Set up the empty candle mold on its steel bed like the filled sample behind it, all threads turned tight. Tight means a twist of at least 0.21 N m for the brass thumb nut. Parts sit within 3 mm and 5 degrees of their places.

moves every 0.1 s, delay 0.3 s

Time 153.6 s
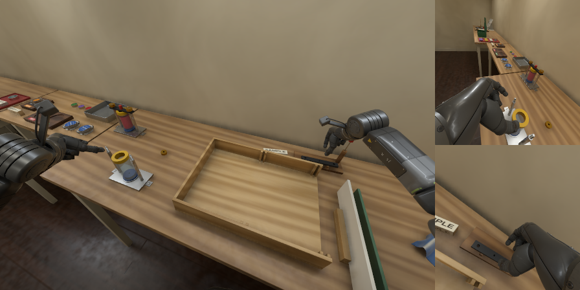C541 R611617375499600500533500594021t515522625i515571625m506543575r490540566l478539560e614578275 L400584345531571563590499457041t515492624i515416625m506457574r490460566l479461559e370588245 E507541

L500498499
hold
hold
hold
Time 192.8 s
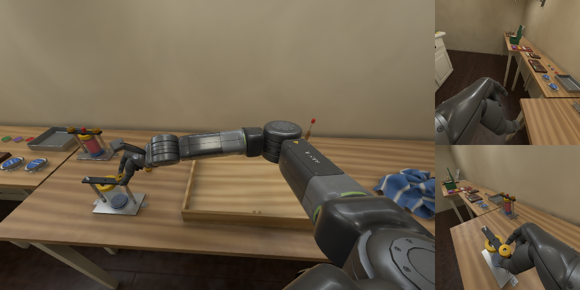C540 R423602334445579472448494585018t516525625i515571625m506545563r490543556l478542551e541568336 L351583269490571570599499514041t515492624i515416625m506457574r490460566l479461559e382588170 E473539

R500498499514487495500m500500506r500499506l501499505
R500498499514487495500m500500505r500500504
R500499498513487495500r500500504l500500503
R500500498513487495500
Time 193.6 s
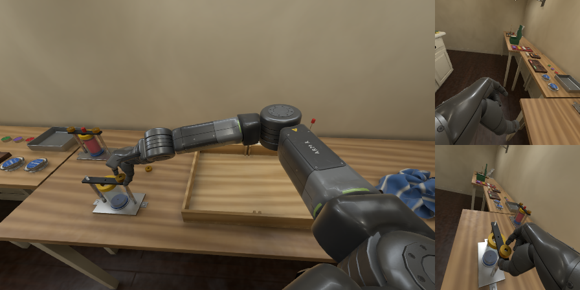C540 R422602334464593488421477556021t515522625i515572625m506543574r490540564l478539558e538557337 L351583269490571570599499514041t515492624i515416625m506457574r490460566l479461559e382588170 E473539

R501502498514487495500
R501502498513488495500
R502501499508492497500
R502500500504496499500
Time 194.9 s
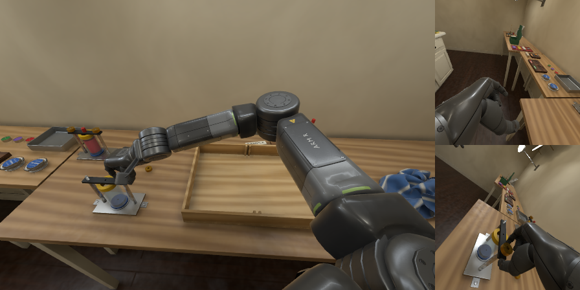C540 R423604334475597507407474525021t515522625i515572625m506543574r490540566l478539559e535549337 L351583269490571570599499514041t515492624i515416625m506457574r490460566l479461559e382588170 E473539

R512499496
R509499490i500499500
R506499487
R502499484
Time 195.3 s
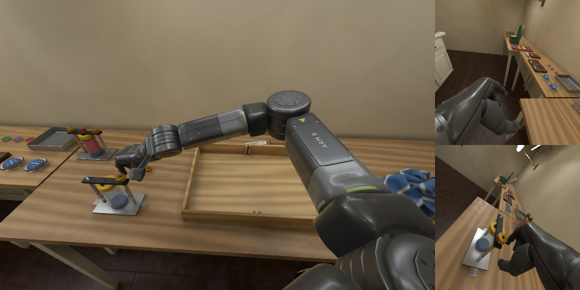C540 R429604337475597507407474525022t515521625i515573625m506543574r490540566l478539559e541549337 L351583269490571570599499514041t515492624i515416625m506457574r490460566l479461559e381588170 E473539

R498499481
R493500480
R489500482
R486500490i501507501
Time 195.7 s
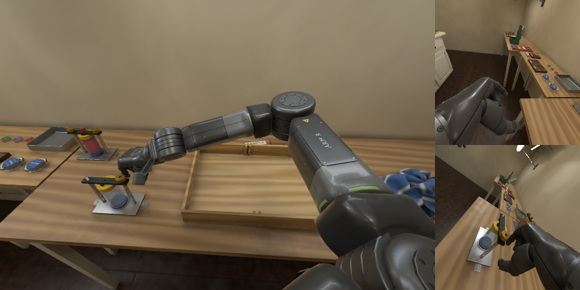C540 R432604334475597508407474526021t515521625i514571625m506543574r490540566l478539559e544549337 L351583269490571570599499514041t515492624i515416625m506457574r490460566l479461559e381588170 E473539

R486500498i500508501
R488500506i500509501
R492499511i499509501
R496499516
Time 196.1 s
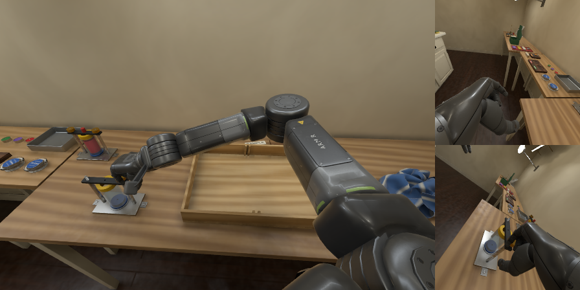C539 R429604328475596507407474525019t515521625i516567625m506543574r490540566l478539559e539551338 L350583269490571570599499514041t515492624i515416625m506457574r490460566l479461559e381588170 E473539

R500499519i498506500e499492499
R505499521e504493500
R509499519i498498500
R512500514i498494500
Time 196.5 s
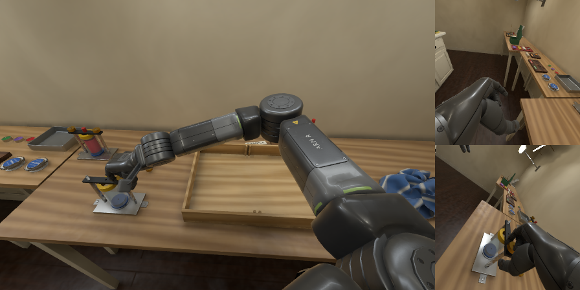C539 R425604330475597507407474524023t515522625i517575626m506543574r490540566l478539559e537550338 L351583269490571570599499514041t515492624i515416625m506457574r490460566l479461559e382588170 E473539

R513499508i499493500
R512498501i500494500
R511498496i501496500
R509498491
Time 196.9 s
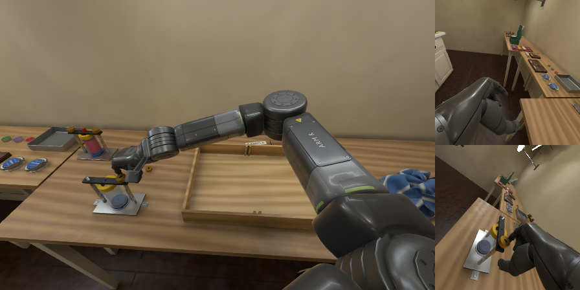C540 R427605336475597507407474525025t515522625i514579626m506543574r490540566l478539559e540549337 L351583269490571570599499514041t515492624i515416625m506457574r490460566l479461559e382588170 E473539

R507499487
R502500484i501499499
R498500481
R492500480
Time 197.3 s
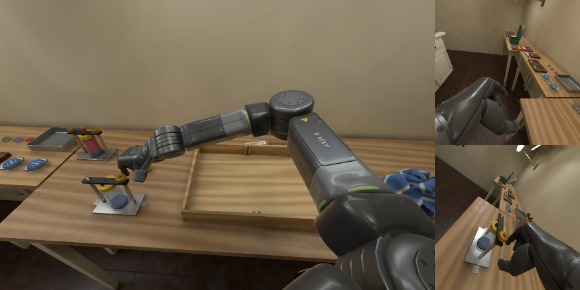C540 R431604336475597507407474525022t515521625i514573626m506543574r490540566l478539559e543549338 L351583269490571570599499514041t515492624i515416625m506457574r490460566l479461559e382588170 E473539

R488500482i501504501
R486501490i501507502
R486501498i500508502
R489501506i499508501
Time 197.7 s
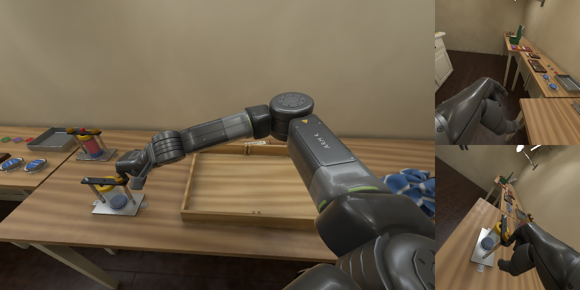C540 R431604330475596507407474526018t516522625i515566624m506543574r490540566l478539559e542550337 L350583269490571570599500514041t515492624i515416625m506457574r490460566l479461559e381588169 E473539

R492500511i499508501
R496499516i499507501
R500499519i498506500
R505499521i498502500
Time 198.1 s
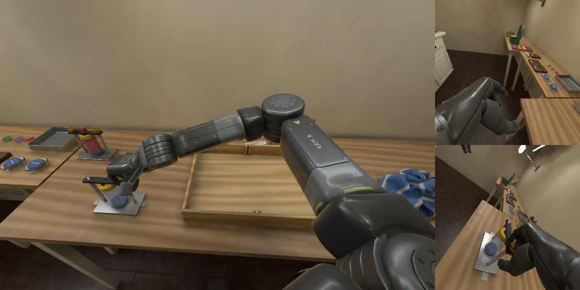C539 R427605328475597507407474525020t516522625i516570625m506543574r490540566l478539559e538551338 L351583269490571570599499514041t515492624i515416625m506457574r490460566l479461559e382588170 E473539

R509499519i498497499
R512499514i499494499
R513499508i499493499
R513499501i500495500
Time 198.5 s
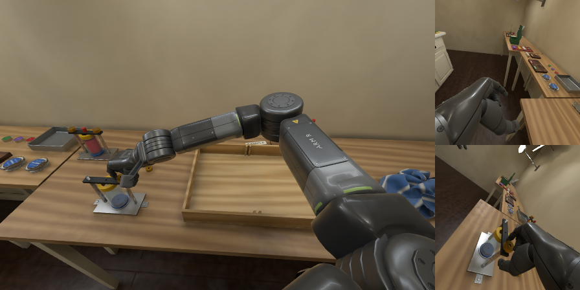C539 R425605333475597507407474524025t516522625i516580626m506543574r490540566l478539559e538550338 L351583269490571570599499514041t515492624i515416625m506457574r490460566l479461559e382588170 E473539

R512499496
R509499490i501498500
R506500488
R502500484
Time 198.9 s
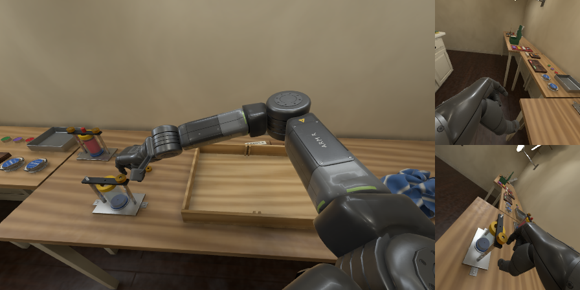C540 R430605337475597507407474525022t516521625i514574625m506543574r490540566l478539559e541549337 L351583269490571570599499514041t515492624i515416625m506457574r490460566l479461559e381588170 E473539

R497500481
R492500479
R488500481i501504501
R485501489i501507502
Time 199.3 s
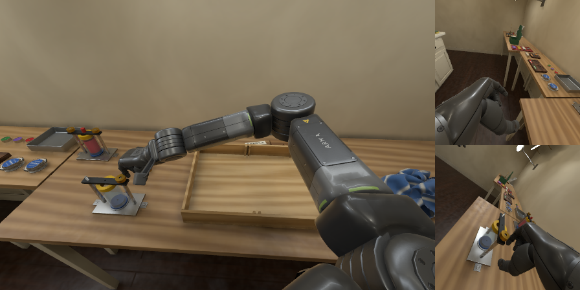C540 R432605334475596508407474526021t516522625i514572625m506543574r490540566l478539559e544550337 L351583269490571570599499514041t515492624i515416625m506457574r490460566l479461559e381588169 E473539

R485501498i500508502
R488500506i500509501
R492499511i499508501
R497499516
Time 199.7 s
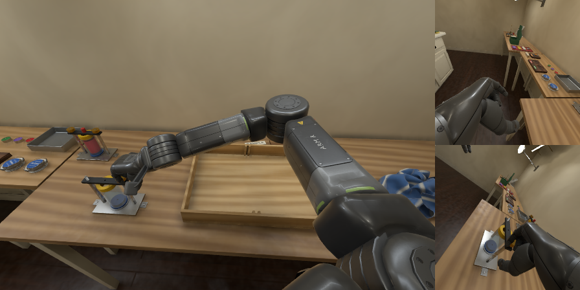C539 R429605328475596507407474525019t516522625i516567625m506543574r490540566l478539559e539551338 L350583269490571570599499514041t515492624i515416625m506457574r490460566l479461559e381588170 E473539

R500499519i498505500
R505499520
R509499519i498497499
R512499514i498494499
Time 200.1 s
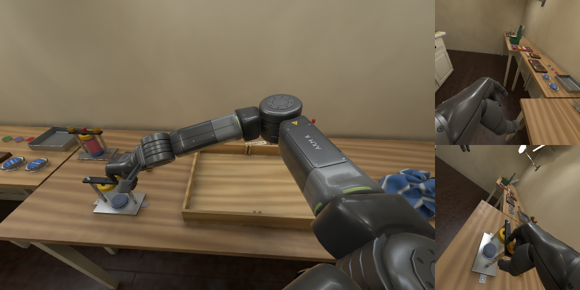C539 R425605330475597507407474524023t516522625i517575626m506543574r490540566l478539559e537551338 L351583269490571570599499514041t515492624i515416625m506457574r490460566l479461559e382588170 E473539

R513499508i499493499e510496500
R513498501i500494499e509497501
R512499496i501497500e508498500
R509498491
